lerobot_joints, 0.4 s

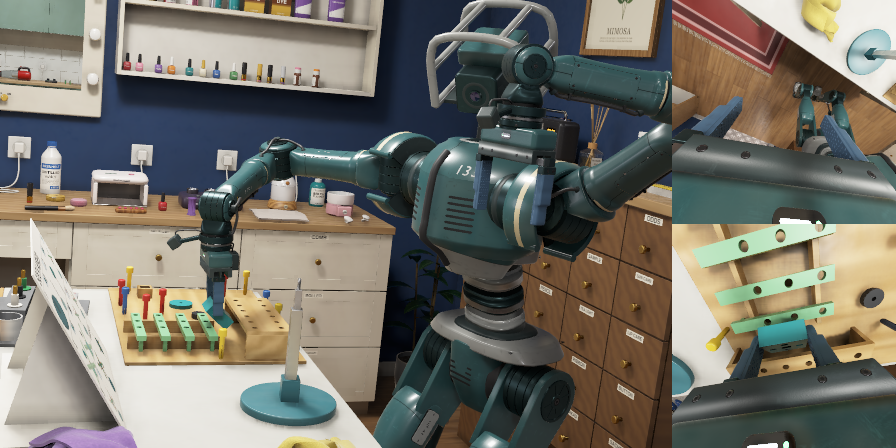R joints 87 67 -103 105 -93 77 -126, 415 -333 86, -5 1 -100, -26 -97 0, 58. L joints 13 128 13 114 -44 96 -153, 297 349 418, 0 0 -100, 0 -100 0, 110. Torso joints 409. Base. Camera 1246 1290 603, -56 -81 -17, -83 55 10
{"right_j1.pos": 86.7, "right_j2.pos": 66.6, "right_j3.pos": -102.6, "right_j4.pos": 105.4, "right_j5.pos": -93.1, "right_j6.pos": 77.1, "right_j7.pos": -125.8, "right_grip.pos": 53, "left_j1.pos": 12.8, "left_j2.pos": 128.3, "left_j3.pos": 12.9, "left_j4.pos": 114.0, "left_j5.pos": -44.4, "left_j6.pos": 96.1, "left_j7.pos": -153.4, "left_grip.pos": 100, "t1.pos": 409.1, "forward.pos": 0.0, "left.pos": 0.0, "turn_left.pos": 0.0}

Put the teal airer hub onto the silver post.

{"right_j1.pos": 90.7, "right_j2.pos": 66.6, "right_j3.pos": -98.8, "right_j4.pos": 103.8, "right_j5.pos": -87.3, "right_j6.pos": 83.3, "right_j7.pos": -123.6, "right_grip.pos": 44, "left_j1.pos": 12.9, "left_j2.pos": 128.3, "left_j3.pos": 12.8, "left_j4.pos": 114.0, "left_j5.pos": -44.5, "left_j6.pos": 96.2, "left_j7.pos": -153.4, "left_grip.pos": 100, "t1.pos": 409.2, "forward.pos": 0.0, "left.pos": 0.0, "turn_left.pos": 0.0}
